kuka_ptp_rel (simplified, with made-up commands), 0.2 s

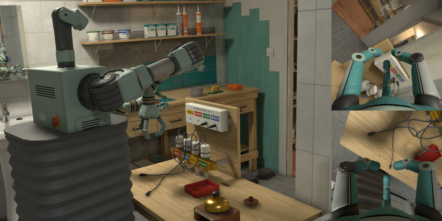R joints 106 9 -115 112 -104 76 -13, 394 4 207, 0 -1 -100, -1 -100 1, 33, tips 0 -24 132, 21 12 132, -21 12 133. L joints 58 48 -80 123 -8 -67 -71, 606 143 315, 96 -28 0, 0 0 100, 25, tips 0 21 147, 18 -10 147, -18 -10 147. Torso joints 448. Base. Camera -637 -1254 662, 65 73 -20, 74 -67 -6

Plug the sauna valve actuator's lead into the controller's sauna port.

R: PTP_REL {A1 -4.41, A2 -6.73, A3 -2.48, A4 -6.54, A5 -1.43, A6 -3.03, A7 -13.00}
R: GRIP(32.7)
L: PTP_REL {A1 0.42, A2 4.15, A3 0.37, A4 -1.93, A5 -3.51, A6 7.32, A7 1.40}
L: GRIP(25.1)
